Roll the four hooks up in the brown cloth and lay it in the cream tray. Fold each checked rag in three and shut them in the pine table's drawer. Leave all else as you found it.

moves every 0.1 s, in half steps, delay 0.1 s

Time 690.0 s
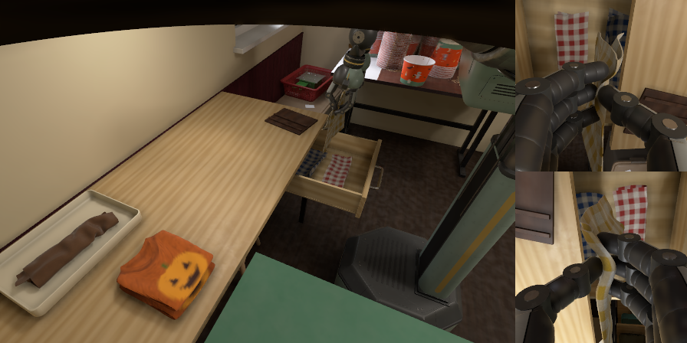C540 R588613507492599508590511457000t500493643i523504645m500511646r477506645e627512557 L569614467489599502410489543000t500506643i523497644m500490647r477495645e550512406

hold
hold
B500500500
R504498498 L504498498
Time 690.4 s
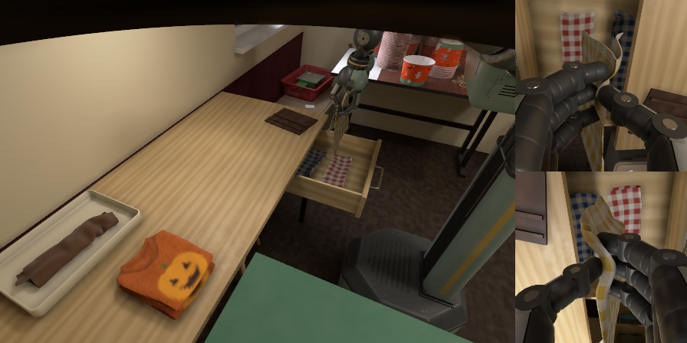C540 R589613506492599508590510457000t500493643i523504645m500511646r477506645e631512555 L570614467489599501410490543000t500506643i523497644m500490647r477495645e554512404

hold
hold
hold
hold
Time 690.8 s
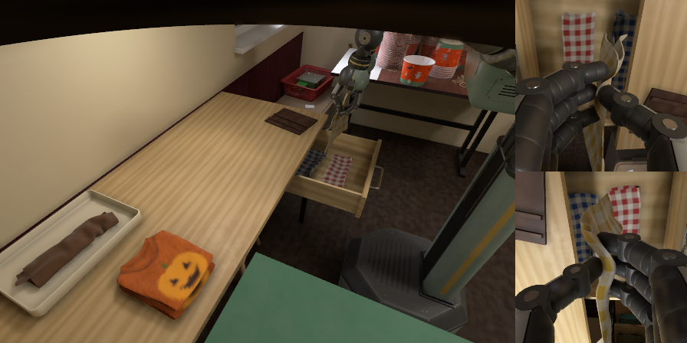C540 R590613506492599508590511457000t500493643i523504645m500511646r477506645e632512555 L571614466489599502410489543000t500506643i523497644m500490647r477495645e554512404

hold
hold
hold
hold
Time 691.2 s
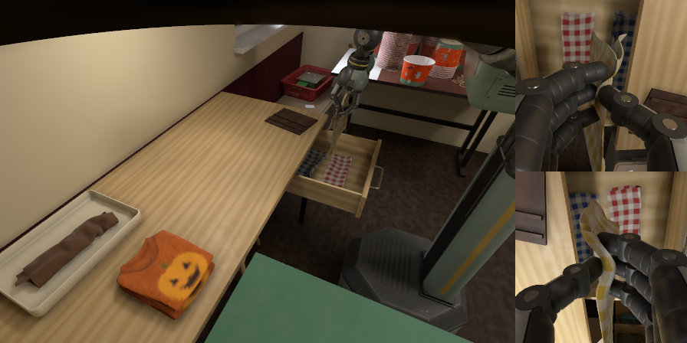C540 R590613506492599508590511457000t500493643i523504645m500511646r477506645e632512555 L571614466489599501410489543000t500506643i523497644m500490647r477495645e554512404

hold
hold
hold
hold
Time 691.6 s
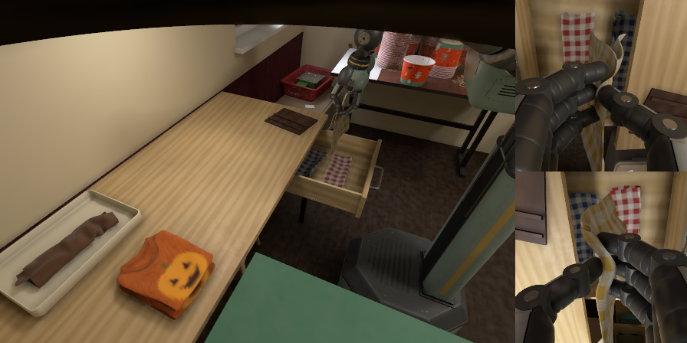C540 R590613506492599508590511457000t500493643i523504645m500511646r477506645e632512555 L571614466489599501410489543000t500506643i523497644m500490647r477495645e554512404

hold
hold
hold
hold
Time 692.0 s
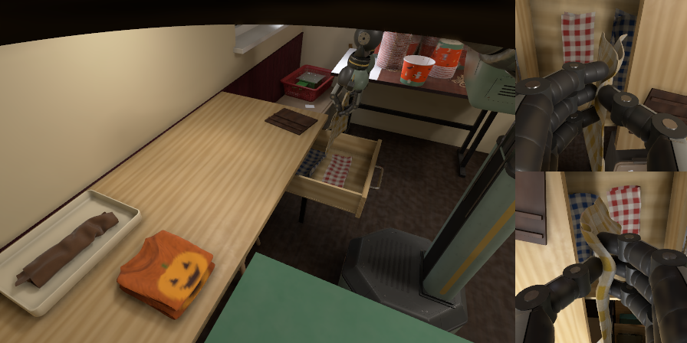C540 R590613506492599508590511457000t500493643i523504645m500511646r477506645e632512555 L571614466489599501410489543000t500506643i523497644m500490647r477495645e554512404

hold
hold
hold
hold
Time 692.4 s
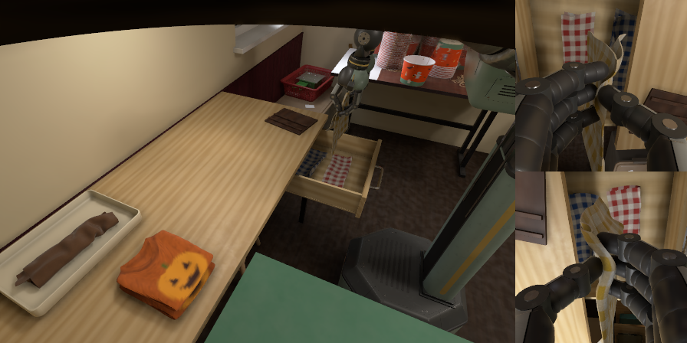C540 R590613506492599508590511457000t500493643i523504645m500511646r477506645e632512555 L571614466489599501410489543000t500506643i523497644m500490647r477495645e554512404

hold
hold
hold
hold
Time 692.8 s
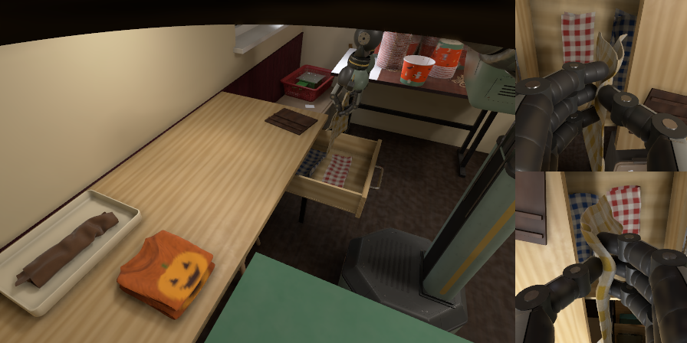C540 R590613506492599508590511457000t500493643i523504645m500511646r477506645e632512555 L571614466489599501410489543000t500506643i523497644m500490647r477495645e554512404

hold
hold
hold
hold
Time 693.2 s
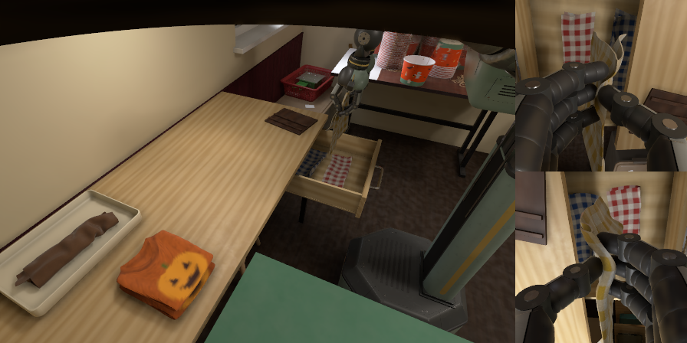C540 R590613506492599508590511457000t500493643i523504645m500511646r477506645e632512555 L571614466489599501410489543000t500506643i523497644m500490647r477495645e554512404

hold
hold
hold
hold
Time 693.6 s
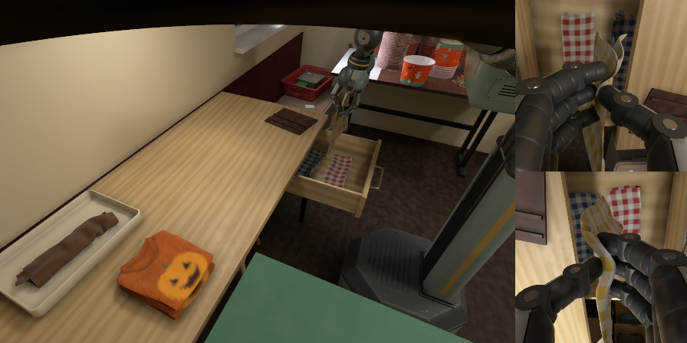C540 R590613506492599508590511457000t500493643i523504645m500511646r477506645e632512555 L571614466489599501410489543000t500506643i523497644m500490647r477495645e554512404

hold
hold
hold
R507506496 L506506494e502500504
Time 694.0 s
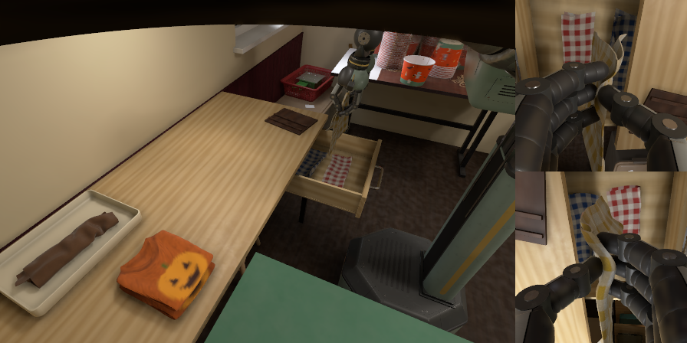C540 R590613506492599508590511457000t500493643i523504645m500511646r477506645e632512555 L571614466489599501410489543000t500506643i523497644m500490647r477495645e554512404

R514516492501500502500 L513516491501500502500e502500508
R518522491 L518522491e501504511
R519526490503500501500 L519526490501500502500
R519528490 L518528488499500503500
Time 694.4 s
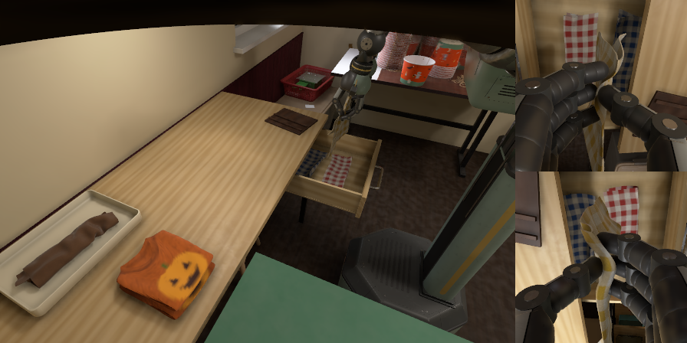C540 R593618504491599509590512458000t500493643i523504645m500511646r477506645e630514554 L574619465488599502410488543000t500506643i523497644m500490647r477495645e555513406

R520530487502500504500 L520530487
R523534488 L522534486501500502500
R525536487501500502500 L524536485502502504500
R525536487501500502500 L524536485
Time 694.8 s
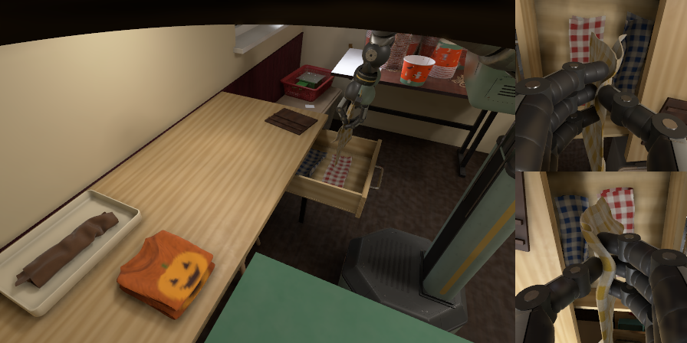C540 R597625502490599510590514458000t500493643i523504645m500511646r477506645e626519553 L578626462486599502411486543000t500506643i523497644m500490647r477495645e554518409

R525536487 L524536485
R525536487501500502500 L525536487499500503500
R525536487 L525536487
R529538487502500504500 L526538486502500504500
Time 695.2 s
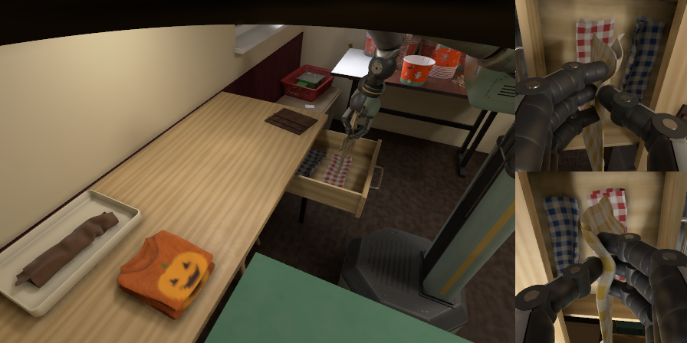C540 R601633499489599511589515458000t500493643i523504645m500511646r477506645e624524552 L582634460484599502411485544000t500506643i523497644m500490647r477495645e554522412

R529538487e480528484 L528538485
R533542485502498504500 L532542483502500504500
R531544486502498504500 L532544483
R533546485502500504500 L533546485502500504500
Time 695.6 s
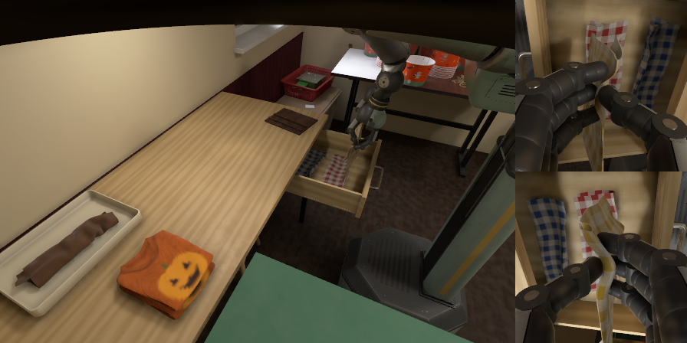C540 R608643496486598512589517459000t500493643i523504645m500511646r477506645e618533548 L589644456482598503412483544000t500506643i523497644m500490647r477495645e554532419

R529544487502500504500 L529544487e509538529
R522536490502500504500 L521536489502500504500e508532523
R516532491502500504500 L514532492e505530513
R505526497 L504528495501500502500e501524506
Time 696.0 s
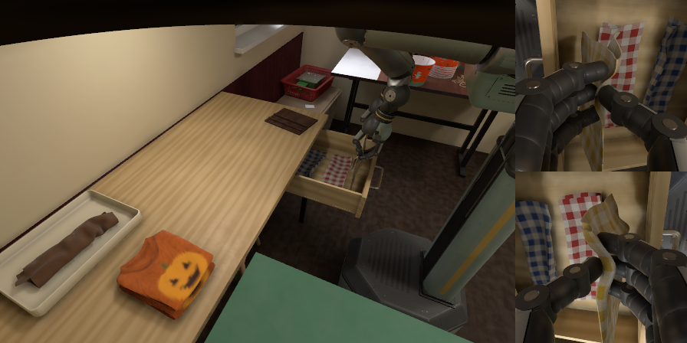C540 R613651494484598513589520459000t500493643i523504645m500511646r477506645e615540545 L594652454480598504412480543000t500506643i523497644m500490647r477495645e556538424

R496522502501500502500 L494520501
R488518507 L487518505501500502500
R486516508501500502500 L483518507
R482514509 L482514509501500502500
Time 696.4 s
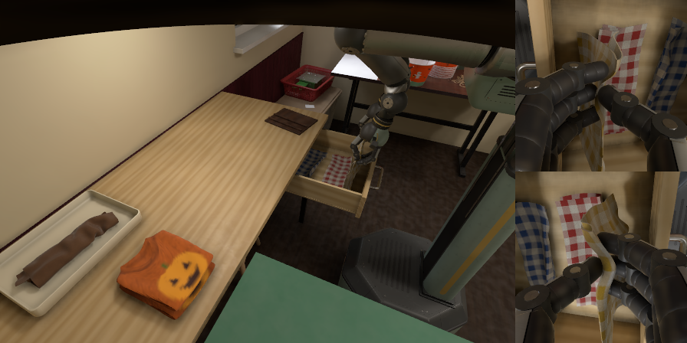C540 R611656495483598514589521459000t500493643i523504645m500511646r477506645e615545544 L592657455479598504412479543000t500506643i523497644m500490647r477495645e556542425

R481514510 L481514508
R479514511501500502500 L480514509502500504500
R479516511502500504500 L478514510
R476516511e512518514 L474514512502500504500
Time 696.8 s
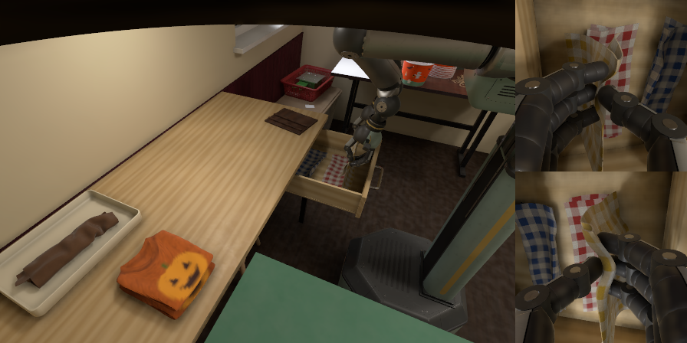C540 R606660497482597515588523459000t500493643i523504645m500511646r477506645e616546546 L587660457477597505413477543000t500506643i523497644m500490647r477495645e556544423

R474514512502500504500e519528522 L472514511
R475514513 L473514512502500504500
R474514512502500504500 L474514512e495516487
R473514512 L474516512502502504500e492522481
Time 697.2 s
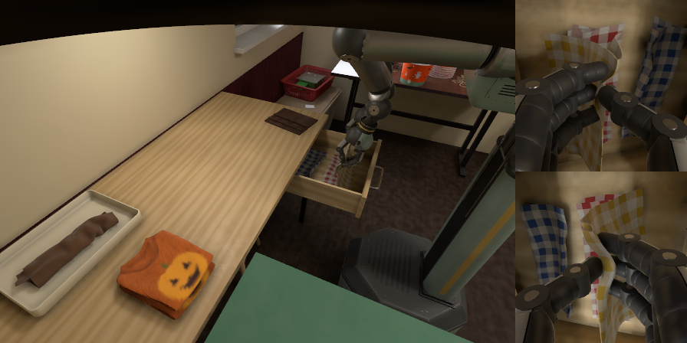C540 R600663500480597516588525459000t500493643i523504645m500511646r477506645e618551548 L581664460475597506413475543000t500506643i523497644m500490647r477495645e555545422

R474516512502498504500 L474516512
R473516512 L473516512504500503500e497524481
R475516513500500504500 L474516512502500504500e495532478
R479514511500500504500 L478514510502500504500
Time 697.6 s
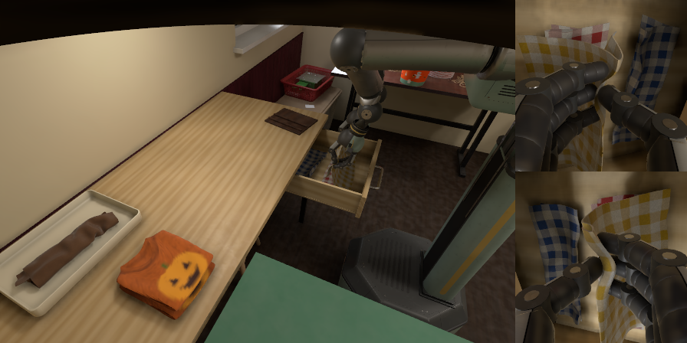C540 R593668503478596517587527460000t500493643i523504645m500511646r477506645e619553549 L574668463473596507414473543000t500506643i523497644m500490647r477495645e554552417

R482510509502500504500 L481510508
R491506505 L488506504501500502500
L498502501501500502500
R502498499 L502498499
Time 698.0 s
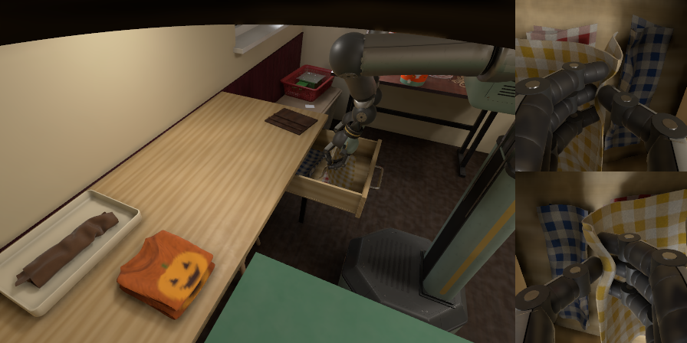C540 R591670505476596517587529460000t500493643i523504645m500511646r477506645e620554549 L571670465472596508414471543000t500506643i523497644m500490647r477495645e554554417

hold
hold
hold
hold
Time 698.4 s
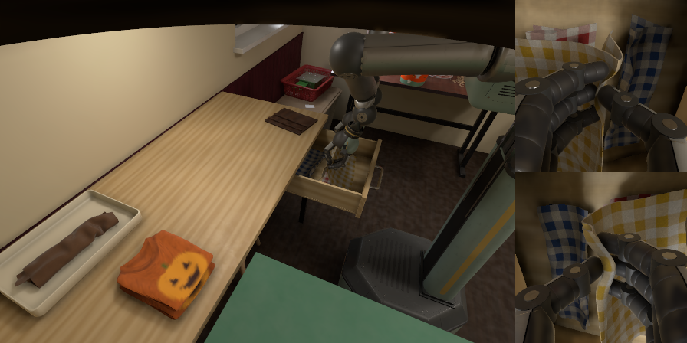C540 R591669505476596517587529460000t500493643i523504645m500511646r477506645e620554549 L571670465472596508414471543000t500506643i523497644m500490647r477495645e554553417

hold
hold
hold
R498498501 L495498503
R492500502 L487498505
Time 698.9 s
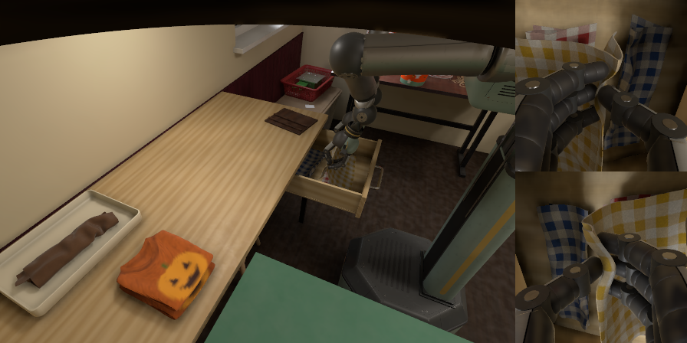C540 R591669505476596517587529460000t500493643i523504645m500511646r477506645e620554549 L571670465472596508414471543000t500506643i523497644m500490647r477495645e554553417

R487500505501500502500 L480496509501500502500
R485498506 L476496511
R485498506 L476496511
R485498506501500502500 L478496510501500502500
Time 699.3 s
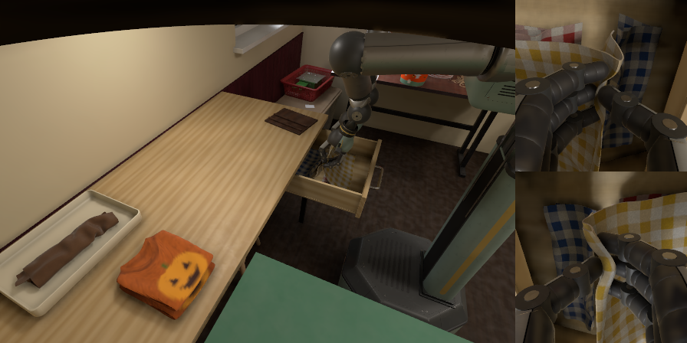C540 R587669506476595518587529460000t500493643i523504645m500511646r477506645e619554549 L567670467471595508415470543000t500506643i523497644m500490647r477495645e553553416

R488498507 L480496509
R489498506 L481496508
hold
hold
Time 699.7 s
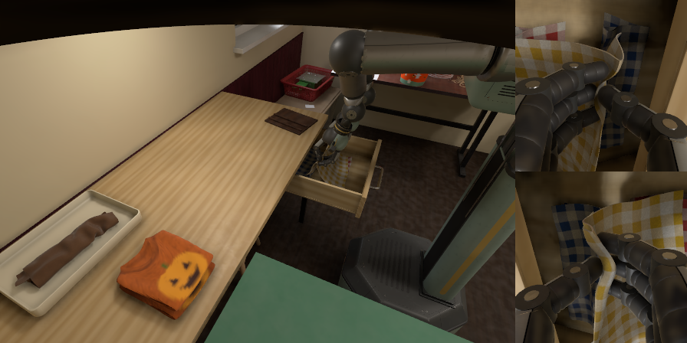C540 R584670507475595518587530460000t500493643i523504645m500511646r477506645e620553549 L562669469471595509415470543000t500506643i523497644m500490647r477495645e553552416

hold
hold
hold
hold
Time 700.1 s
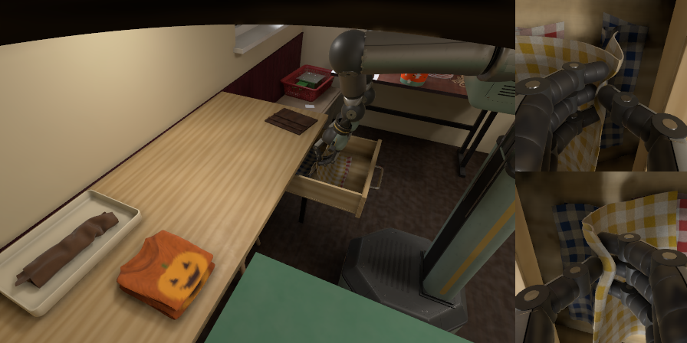C540 R585669507475595518587530460000t500493643i523504645m500511646r477506645e620553549 L562669469471595509415470543000t500506643i523497644m500490647r477495645e553552416

hold
hold
hold
hold
hold
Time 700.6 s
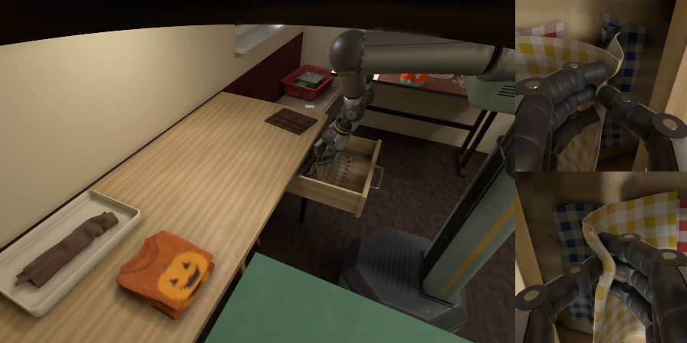C540 R585670507475595518587530460000t500493643i523504645m500511646r477506645e620553549 L562669469471595509415470543000t500506643i523497644m500490647r477495645e553552416

hold
R496506502501500502500 L500504500501500502500
R492512502e507520505 L500510500
R490516503e511526508 L502516499501500502500
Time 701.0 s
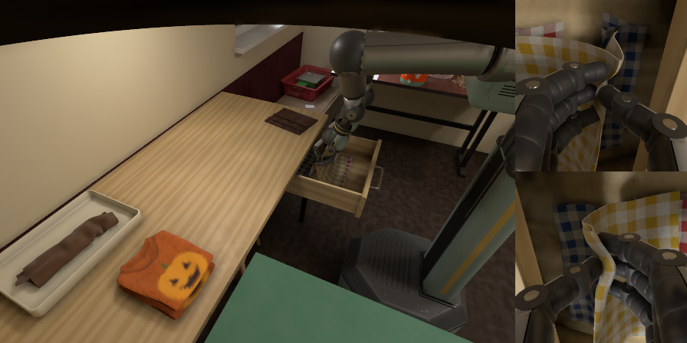C540 R584671508475595518587531461000t500493643i523504645m500511646r477506645e620554549 L562670469470595509415469543000t500506643i523497644m500490647r477495645e553552416

R488518507501500502500e510524506 L502516499
R489518506 L504514498
R491514505501500502500 L502512499501500502500e501520493
hold
